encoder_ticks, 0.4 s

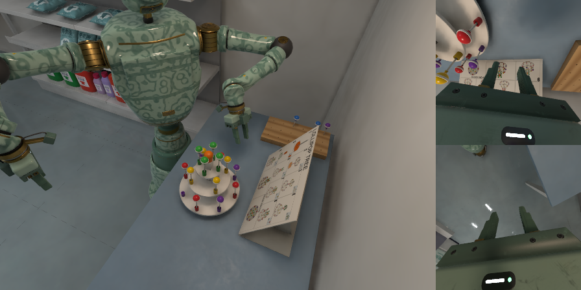R joints 127 58 -123 81 142 -106 118, 498 -428 304, 0 2 -100, 92 40 1, 45. L joints 97 59 -109 131 81 -89 128, 427 251 163, 40 8 -91, -37 93 -9, 41. Torso joints 399. Base. Camera 1037 -93 892, -62 24 -74, 35 94 1
3490,2705,643,2968,3659,845,3388,45,3146,2714,807,3533,2965,1033,3508,41,399,0,0,2048

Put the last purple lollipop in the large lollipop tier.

3490,2705,643,2968,3659,845,3389,45,3148,2867,819,3472,3004,1056,3404,41,399,0,0,2048
